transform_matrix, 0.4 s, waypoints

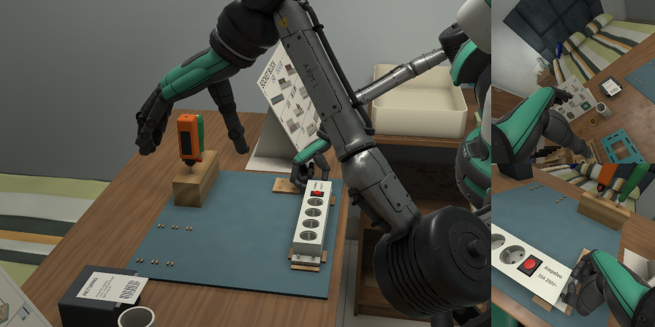R 412 -371 21, -18 32 -93, 98 11 -15, 4, tips 18 32 106, 18 58 108, 6 43 69, -10 41 61, -22 40 55. L 496 299 462, 1 -1 -100, -100 0 -1, 96, tips 15 12 123, 21 -106 124, 4 -106 125, -13 -107 122, -28 -104 102. Base. Camera 287 948 775, 20 -87 -45, -98 -20 -3
right matrix: -0.057 0.982 -0.179 0.412 0.941 0.113 0.320 -0.371 0.334 -0.150 -0.931 0.021; gripper: 0.004; thumb: 0.018 0.032 0.106; index: 0.018 0.058 0.108; middle: 0.006 0.043 0.069; ring: -0.010 0.041 0.061; little: -0.022 0.040 0.055
left matrix: 0.001 -1.000 0.005 0.496 -1.000 -0.001 -0.005 0.299 0.005 -0.005 -1.000 0.462; gripper: 0.096; thumb: 0.015 0.012 0.123; index: 0.021 -0.106 0.124; middle: 0.004 -0.106 0.125; ring: -0.013 -0.107 0.122; little: -0.028 -0.104 0.102
base: 0.000 0.000 0.000

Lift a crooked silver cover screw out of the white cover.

right matrix: -0.057 0.982 -0.179 0.412 0.941 0.113 0.320 -0.371 0.334 -0.150 -0.931 0.039; gripper: 0.000; thumb: 0.018 0.033 0.105; index: 0.019 0.055 0.107; middle: 0.006 0.043 0.068; ring: -0.010 0.040 0.061; little: -0.021 0.040 0.055
